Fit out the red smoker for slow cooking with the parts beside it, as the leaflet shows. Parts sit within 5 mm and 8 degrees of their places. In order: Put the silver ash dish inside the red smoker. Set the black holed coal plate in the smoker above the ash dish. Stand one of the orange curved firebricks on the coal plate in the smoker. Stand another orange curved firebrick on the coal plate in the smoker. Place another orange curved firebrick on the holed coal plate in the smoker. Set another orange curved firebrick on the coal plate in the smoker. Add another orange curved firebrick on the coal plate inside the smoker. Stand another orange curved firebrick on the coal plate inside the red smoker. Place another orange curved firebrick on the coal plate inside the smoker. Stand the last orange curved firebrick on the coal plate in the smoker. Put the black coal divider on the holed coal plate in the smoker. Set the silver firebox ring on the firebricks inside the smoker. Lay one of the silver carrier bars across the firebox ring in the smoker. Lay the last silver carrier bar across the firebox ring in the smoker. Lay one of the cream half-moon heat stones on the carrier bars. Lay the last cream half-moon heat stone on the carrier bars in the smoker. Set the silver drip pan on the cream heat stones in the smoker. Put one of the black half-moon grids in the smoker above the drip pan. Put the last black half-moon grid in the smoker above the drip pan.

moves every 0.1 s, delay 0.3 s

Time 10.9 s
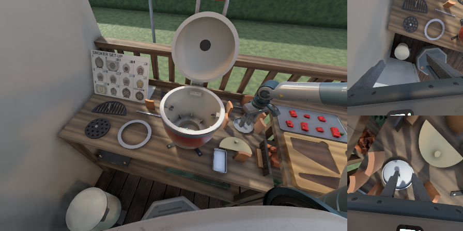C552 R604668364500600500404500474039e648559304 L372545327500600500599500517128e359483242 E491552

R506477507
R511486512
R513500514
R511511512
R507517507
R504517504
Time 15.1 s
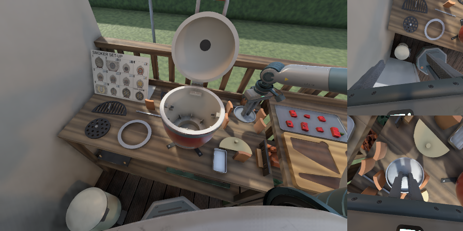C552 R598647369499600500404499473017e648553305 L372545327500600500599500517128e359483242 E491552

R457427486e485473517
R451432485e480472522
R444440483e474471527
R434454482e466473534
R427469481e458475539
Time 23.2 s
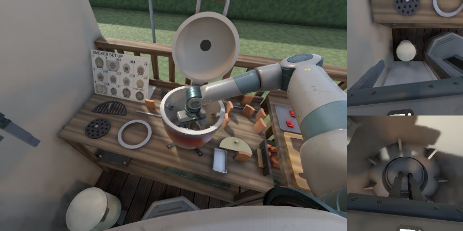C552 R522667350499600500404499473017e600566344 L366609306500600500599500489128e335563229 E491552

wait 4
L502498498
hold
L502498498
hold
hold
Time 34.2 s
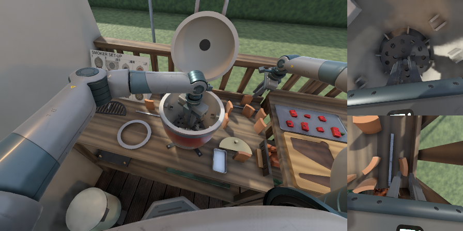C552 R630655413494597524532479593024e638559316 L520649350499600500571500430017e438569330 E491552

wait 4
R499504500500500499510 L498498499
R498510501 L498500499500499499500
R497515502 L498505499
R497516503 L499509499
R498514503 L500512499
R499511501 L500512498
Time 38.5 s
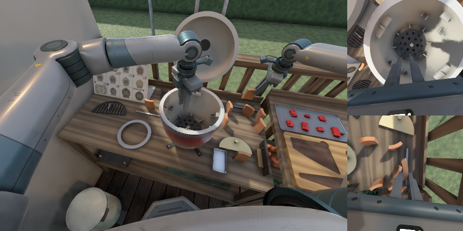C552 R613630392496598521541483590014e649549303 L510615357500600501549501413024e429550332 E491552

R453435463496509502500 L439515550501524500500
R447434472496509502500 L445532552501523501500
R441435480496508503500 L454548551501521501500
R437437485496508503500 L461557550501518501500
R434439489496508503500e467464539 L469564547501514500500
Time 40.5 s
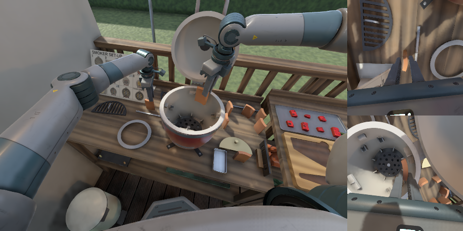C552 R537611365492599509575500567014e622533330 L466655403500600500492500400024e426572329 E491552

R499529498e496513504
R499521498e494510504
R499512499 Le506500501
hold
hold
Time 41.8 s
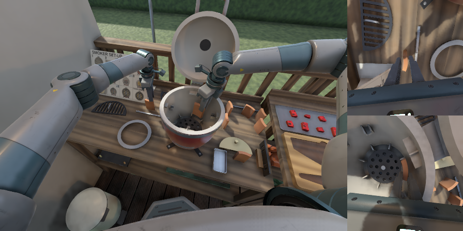C552 R537634365492599509575500566014e621546332 L466655403500600500492500400024e426572329 E491552

hold
R500500498 L499505497500500500510
R500503498500501499500 L499511497
R500507498 L499517497
R499511498 L500518498500500499500
R498513498 L500517498
R498514497 L500513499
R498514496
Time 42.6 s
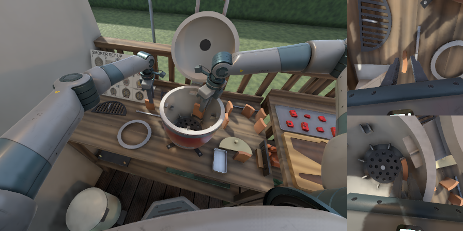C552 R538636365492599509575500566014e620546333 L466658403500600500492500400034e427574329 E491552

R498513496 L499503498
R498509497
R498504498
hold
R499501499500500501500
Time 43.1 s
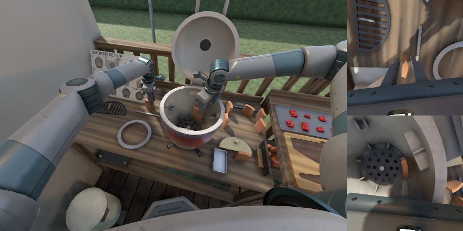C552 R537641364493599509575500566014e620550333 L467664403500600500492500400034e429577328 E491552

hold
hold
R499499499500500500500
hold
hold
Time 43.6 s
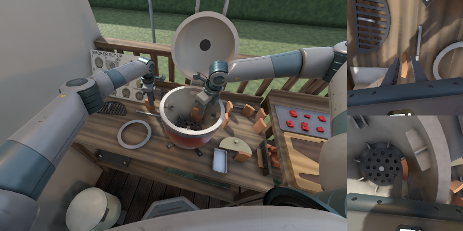C552 R537643364493599509575500566014e619551334 L466664403500600500492500400034e429577328 E491552

hold
hold
hold
hold
hold
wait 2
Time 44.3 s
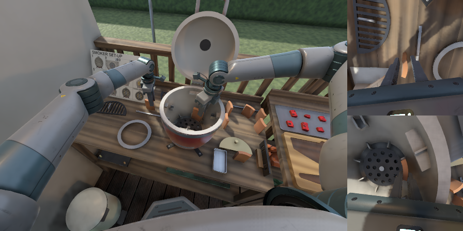C552 R537643364493599509575500566014e619551334 L466664403500600500492500400034e429577328 E491552

hold
hold
R499499499500500500510 L499499498500500500466
R499499499500500500506
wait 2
R500497499 L500497498
R499488499 L500487498
R499476499501500500500 L500473498501500500500
R499458496501499500500 L500453497
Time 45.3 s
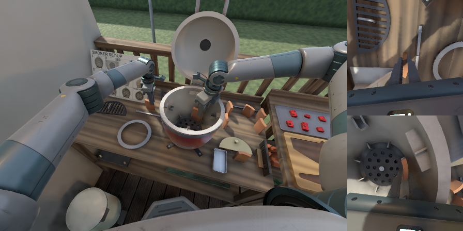C552 R537643364493599509575500566020e619551334 L466664403500600500492500400014e429577328 E491552

R500444491500498499500 L501438496
R500432481499497499500e506465493 L502424494500499500500e487460505
R503429471498496498500e508462490 L505418491499498500500e490454504
R513435467498495498500e516465483 L510416486499496500500
R525446467498495498500 L516417479499495500500
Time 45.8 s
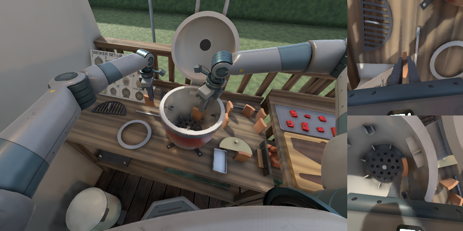C552 R537631363493599509575499566020e621545332 L467651402500600501492501400014e424571329 E491552

R544461475498494498500 L523421471500493500500
R560476482498494498500 L530427464500492500500
R568498482497494498500 L537433458500492500500
R567517477497493498500 L542438454499492500500
R559536467497493497500 L545444450499491500500e514468500
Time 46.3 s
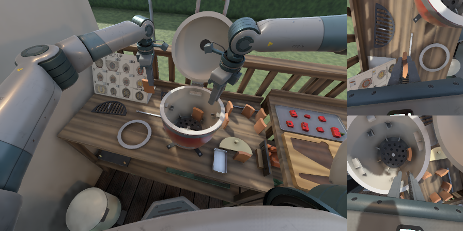C552 R545606352494600507570499571020e630532323 L472617397500600501498501400014e418551330 E491552

R551547461498493497500 L548452447499490500500
R542554455498493497500e528526456 L550465442499490500500
R536558453498493497500e525523458 L553479437499490499500
R532560453498493498500 L553498435499491499500
R529560455499494498500 L552515435499491499500
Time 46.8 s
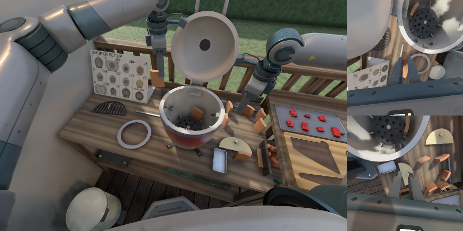C552 R571613341496600503562500578020e649542302 L489591378500600501511501401014e420537329 E491552

R525555460499495498500 L549531436499492500500
R520548466 L547540438499492500500e531519505
R515540474500497499500 L543545440499493500500
R511532481 L540545445499494499500
R507525488 L531546455499496499500
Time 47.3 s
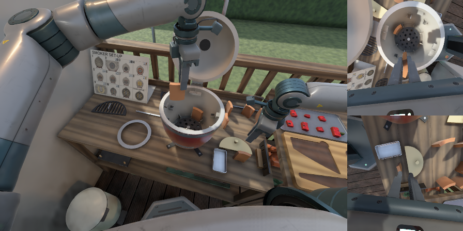C552 R585639323499600501555500584020e659551284 L511591352500600501524501403014e430536331 E491552

R504520492500499500500 L521547469500497499500
R501512496 L510550483
L504553493
R499501499 L500548497
L499540498500500500500
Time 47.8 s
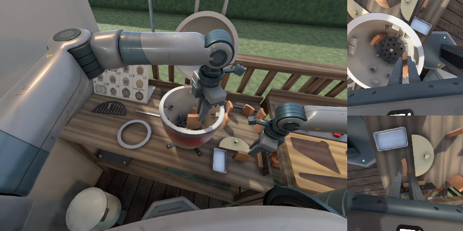C552 R590653315500600501552500585020e660555279 L527611331500600501532501405014e442546333 E491552

L499530498
L499523499
L500514499
hold
hold
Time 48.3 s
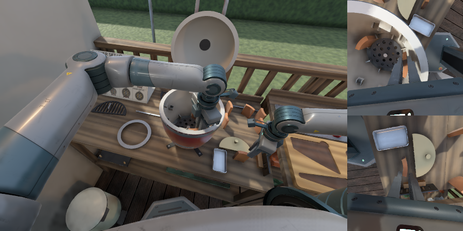C552 R590655315500600500552500586020e660555279 L528630329500600500533500406014e443559332 E491552

L499498499
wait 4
L499499500
hold
hold
hold
R499505499500500500514 L499500499
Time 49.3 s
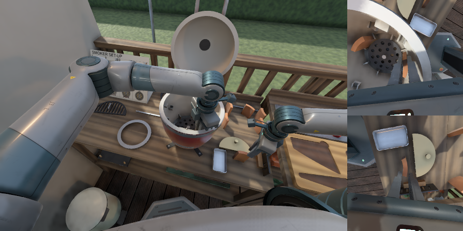C552 R591655315500600500552500586020e660555279 L528634330500600500533500406014e443561332 E491552

R499511499 L499503499
R499516499 L499507500
R499517499 L499511500
R499515499 L499514500
R499513498 L499515500
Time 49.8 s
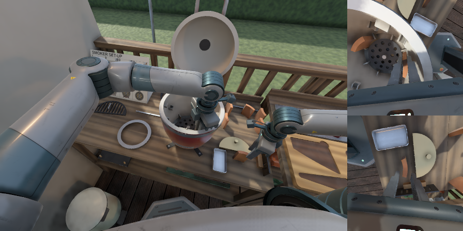C552 R591658315500600500552500586034e660556280 L528635330500600500533500406014e443562332 E491552

L499515501e501507499
R499503499 L498514502
L498509501
hold
hold
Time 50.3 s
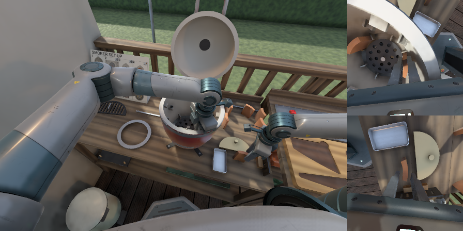C552 R590663315500600500552500586034e659557283 L528642331500600500533500406014e443565332 E491552

hold
R499499499499500500466 L500500499500500500510
L500500499499500500506
hold
R500499499
R499492499501500500500 L499492499
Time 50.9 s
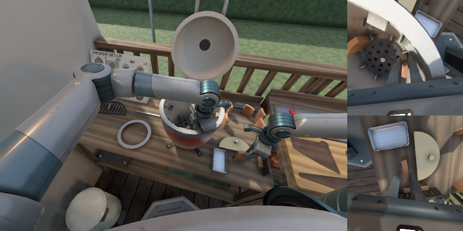C552 R590664315500600500552500586014e659557283 L528643331500600500533500406024e443566332 E491552

R499480500 L499479498501500500500
R497462505 L494462502
R495446513501498500500 L487447507501501500500
R492433521501494500500 L475438516501503500500
R489424527500488500500e498482508 L465434523500504500500
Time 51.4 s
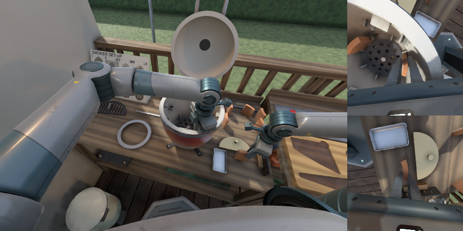C552 R590660315500600500552500586014e659557282 L528640331500600500533500406020e443565331 E491552

R488420531500482499500 L455437529500505500500
R487420534500477499500 L446443533500505500500
R485422535500474500500e488475529 L437456535500505500500e468481495
R481423536500471500500 L430470536500506501500e444485489
R473426537500470500500 L425486535500506500500e439492485
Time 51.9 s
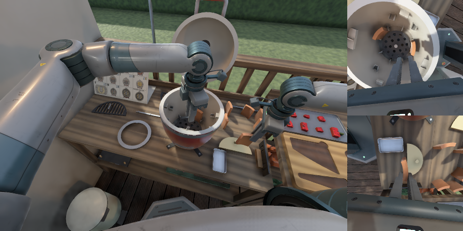C552 R587632326500600500538500592014e659552282 L515615340500600501528501404020e432551332 E491552

R464431538500468500500 L422501534500506500500
R453440537501468500500e461462555 L423517531500506500500
R444449537501467500500 L428533530500507500500
R435461535501468500500 L435547527500507500500
R427473533501469500500 L443558525500507501500
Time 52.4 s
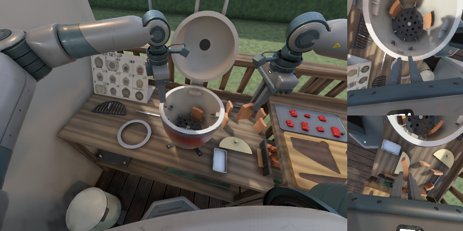C552 R577600342499600500495500600014e652539297 L485606355500600500520500402020e408543327 E491552

R422486531500471500500 L451566523501506501500
R419496529501473500500e430487556 L458571521501506501500
R419510526500477501500e429495551 L464575518501506500500
R420523523501482501500e430502545 L467576517501506500500
R425537519501488501500 L471573515501505500500
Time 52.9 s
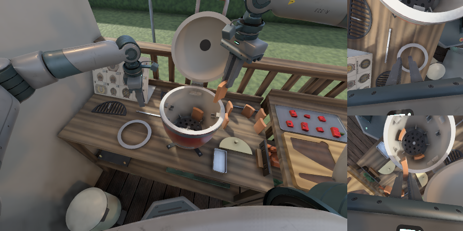C552 R548587357500600500451500587014e629526322 L461628367500600499510499401020e391556320 E491552

R430548515 L475565513501504500500e503532495
R441555511 L480554511
R456557507 L485542508502502500500
R473558504 L489532506
R488559501 L493525503501501501500
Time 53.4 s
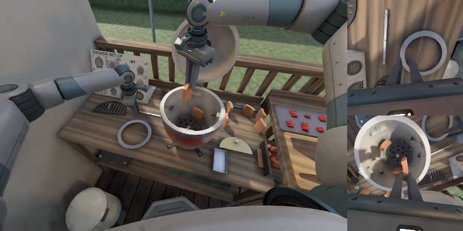C552 R516600366500600500433500575014e600527341 L448659374500600499502499400020e388573315 E491552

R497556500 L496516502
R501548499 L499509500
R502538499e498521502
R501528499
R500518499
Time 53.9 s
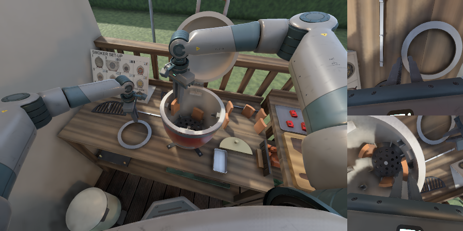C552 R506624367500600500434500575014e588541348 L443672376500600500501500400020e390580314 E491552

R500509498
hold
hold
hold
hold
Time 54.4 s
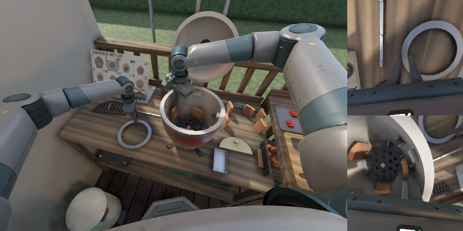C552 R506635367499600500434499575014e587547348 L443673376499600500501500400020e390580314 E491552

hold
R501499499
L501499499
hold
R501499499
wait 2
R501500498
R501503498
R501507498499500499500
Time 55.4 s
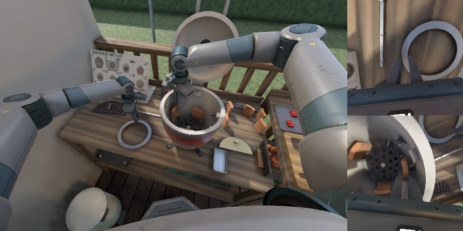C552 R507635367499600500434499575014e588547348 L444673376499600500501500400020e390580314 E491552

R501511499
R501513498
R502514498
R503514497
R503513497
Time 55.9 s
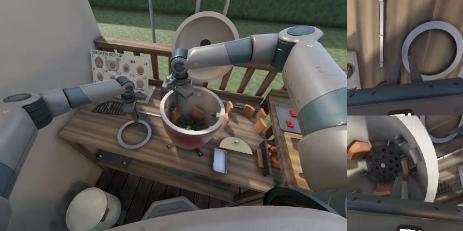C552 R507638367500600499434501575014e587549348 L444673376499600500501500400020e390580314 E491552

R502509498
hold
hold
R500500499501500500510
R500500499501500500505
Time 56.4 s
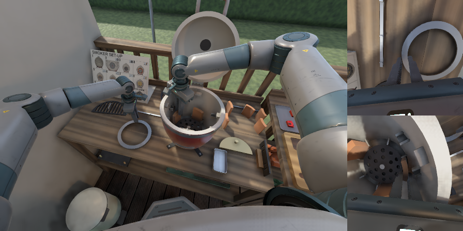C552 R508643367500600499434501575014e587552348 L444673376499600500501500400020e390580314 E491552

R500500499
hold
R500497499
R500486499
R502471499499499500500
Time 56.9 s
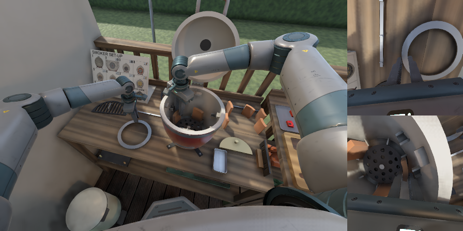C552 R508644367500600500434500575019e588553348 L444673376499600500501500400020e390580314 E491552

R512454498499495500500
R525443496500490500500
R543440494502484499500e539464484
R557442493503480498500e550466477
R569448492504476497500e560470469
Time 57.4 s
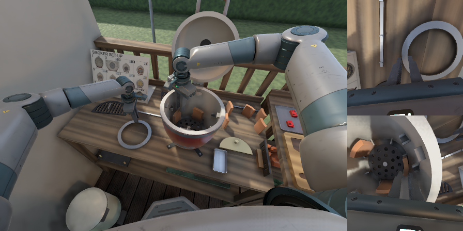C552 R510634367500600499431501573019e589548348 L444673376500600500501500400020e390580314 E491552

R574454492504475496500e563479464
R579462492505475497500e565486457
R581472493505477497500e566496452
R580491494504482497500e564508450
R575512496503488498500e556518452
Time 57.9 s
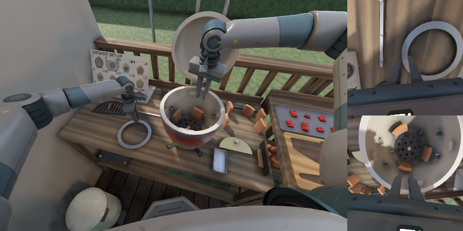C552 R536611364502600506412499548019e612535337 L444673376499600500501500400020e390580314 E491552

R566538500502493498500e542524461
R555557504
R542571512
R530575518
R519571523
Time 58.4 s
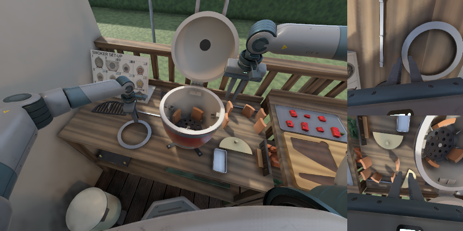C552 R567614363502599512404499527019e638538316 L443673377499600500501500400020e390580315 E491552

R510562524 L499499499
R504550521e485519517
R501539516e487513515
R500529510
R500522506
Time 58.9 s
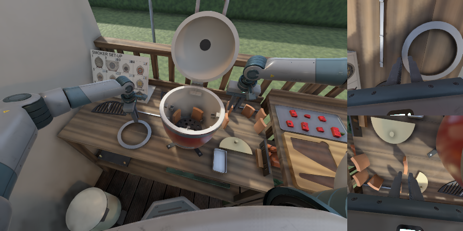C552 R578643372503599511404500527019e641550314 L443673376499600500501500400020e390580315 E491552

R499512503
hold
hold
hold
hold
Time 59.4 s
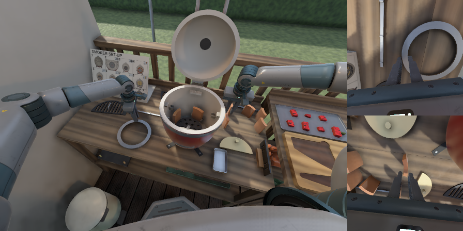C552 R579654376503599512404500527019e638554318 L443671376499600500501500400020e390580315 E491552

hold
hold
R499498499
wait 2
R499505500500501500515
R499511501
R499517501
R499517501500501500500
R499515501
R500512500
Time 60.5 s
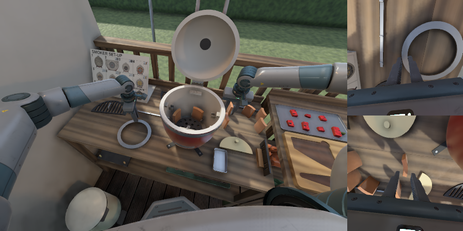C552 R579655376503599512404500528034e637555318 L443672376499600500501500400020e390580315 E491552

R500508499
hold
hold
hold
R499498499500500500466
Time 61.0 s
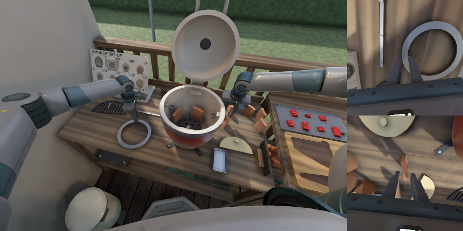C552 R579662377503599511404500529034e636558320 L443672376499600500501500400020e390580315 E491552

hold
hold
hold
R499496499
R499487498
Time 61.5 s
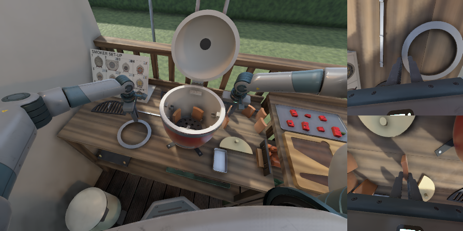C552 R579662377503599511404500529014e636558320 L443672376499600500501500400020e390580315 E491552

R500474496
R502458489
R502444482500499500500
R501432477500495500500e518473481 Le503502501
R496425475499490500500e516470481
R490422477499484500500e509470487
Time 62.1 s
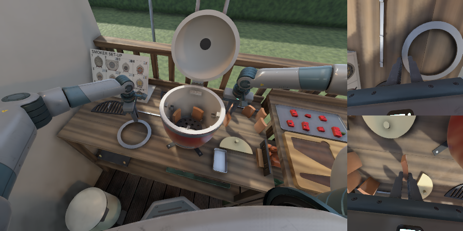C552 R579653375503599512404500529014e638556318 L443672376499600500501500400020e390580314 E491552

R482421481499480500500e505471492
R477420485500476500500e497470499
R472421488499474500500
R467423488500473500500
R461428487500472500500
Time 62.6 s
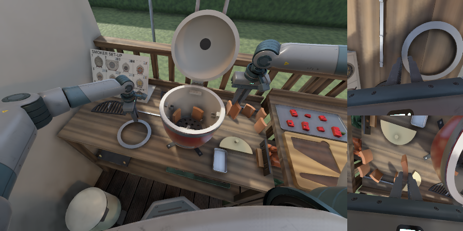C552 R576622366500599512401499510014e644544310 L443672376499600500501500400020e389580315 E491552

R450439483500472499500
R440453478500472499500e467470529
R431474472500473500500e460475534
R427493469499474500500e456482537
R426511467499476500500e452492540
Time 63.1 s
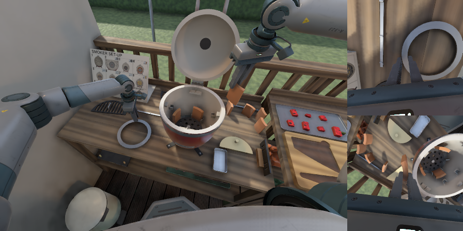C552 R560592361496599512405500470014e639531313 L443671377499600500501500400020e389580315 E491552

R427523467499480501500e447499541
R429531467500485501500e442504541
R431535467500490501500e438508540
R435536469e435510537
R441537472e436513532
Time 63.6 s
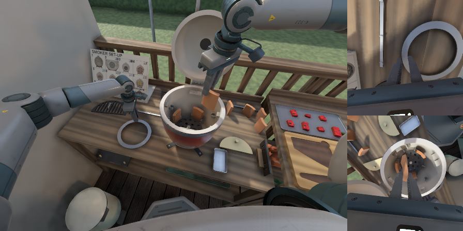C552 R530593348493599509421500439014e621524329 L443672376499600500501500400020e390580315 E491552

R457540479
R474545487
R489549493
R498550497
R500545498
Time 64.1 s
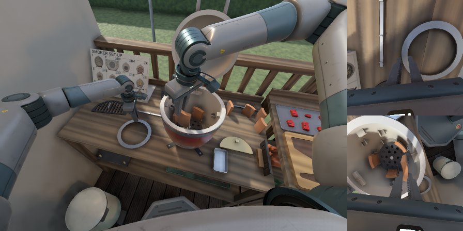C552 R506609337493599509425500434014e595527343 L444671376500600500501500400020e390580315 E491552

R500537499
R500528499e498518503
R500521499
R500512499
hold
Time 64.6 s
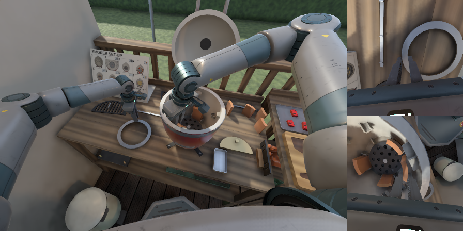C552 R504629336492599509425499434014e590541347 L444671376499600500501500400020e390580314 E491552

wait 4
R501499499
hold
hold
hold
R501501499
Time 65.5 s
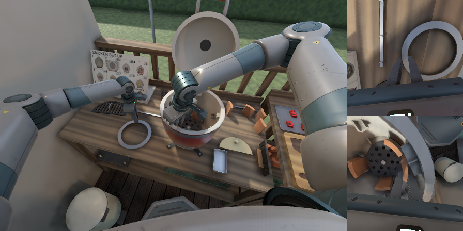C552 R504635336492599509425500434014e589546348 L444673376499600500501500400020e390581314 E491552

R501503499
R501507499
R501511499
R501513499
R501514500
R501514501
